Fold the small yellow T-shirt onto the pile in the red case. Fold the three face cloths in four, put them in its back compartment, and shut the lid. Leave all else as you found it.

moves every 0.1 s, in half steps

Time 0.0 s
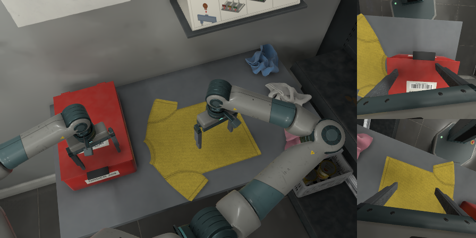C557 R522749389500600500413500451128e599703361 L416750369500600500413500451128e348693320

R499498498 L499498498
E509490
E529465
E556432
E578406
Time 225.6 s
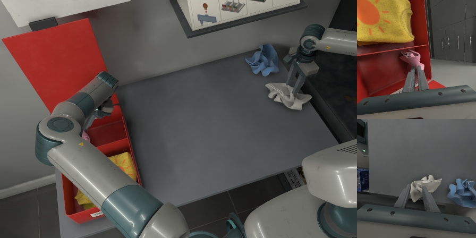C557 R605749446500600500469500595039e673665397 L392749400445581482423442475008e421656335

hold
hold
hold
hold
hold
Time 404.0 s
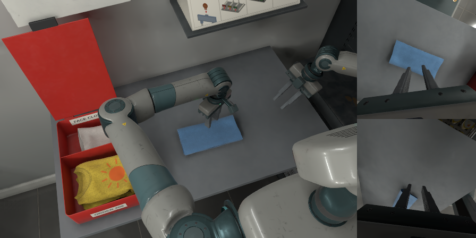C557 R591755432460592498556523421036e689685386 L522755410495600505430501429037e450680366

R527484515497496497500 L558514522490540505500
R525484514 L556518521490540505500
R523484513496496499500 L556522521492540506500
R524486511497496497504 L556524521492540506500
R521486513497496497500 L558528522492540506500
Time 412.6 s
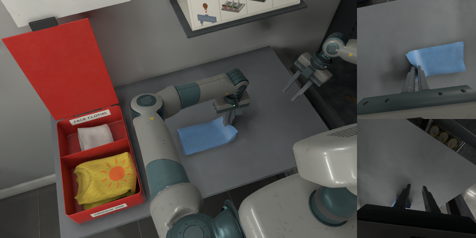C557 R600750438463592492560518422040e689682387 L538770417497600500404497473009e467685373

hold
L495494496
hold
hold
hold
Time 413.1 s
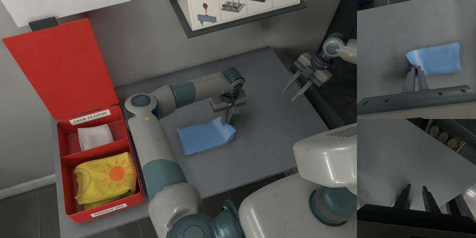C557 R600751438463593492560518422040e689682387 L535767416499600499404499472009e464684372

hold
hold
L497500497
hold
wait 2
L485484493504502495500
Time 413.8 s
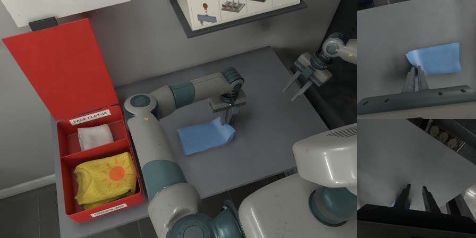C557 R600751438463593492560518422040e689682387 L535767416499600499404499472009e464684372

L470472489505502491500
L455466484504500487500
L447468482502500486500
L445474481502500486500
L445478483505500485500
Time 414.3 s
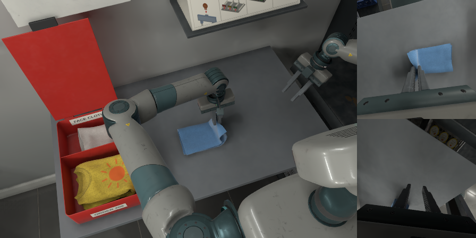C557 R600750438463592492560518422040e689682387 L525761413508600503404508473009e451682366

L443486482505500485500
L443494482506500481500
L443502482505500478500
L445506483506500475500
L445512483508500475500
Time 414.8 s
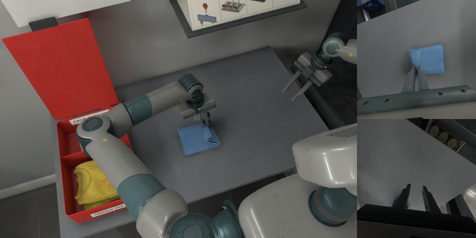C557 R600751438463592492560518422040e689682387 L513761410523597507407524473009e434684354

L447516482508500475500
L450520485508500475500
L453522483508500473500
L457528485507500471500
L457532485509500471500
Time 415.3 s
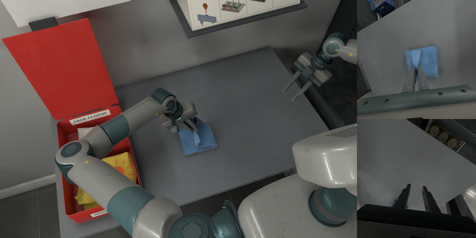C557 R600751438463592492560518422040e689682387 L503766407541590512413543475009e421691337

L460538488509500471500
L462540488508500473500
L466544489508500475500
L468544490506498481500
L475540492505498485500
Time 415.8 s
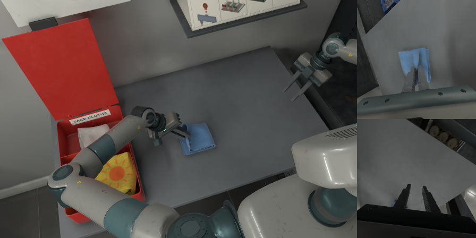C557 R600750438463593492560518422040e689682387 L495775405557581516422559478009e415699323

L483530493503498490500
L491518495502500494500
hold
hold
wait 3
L503498499
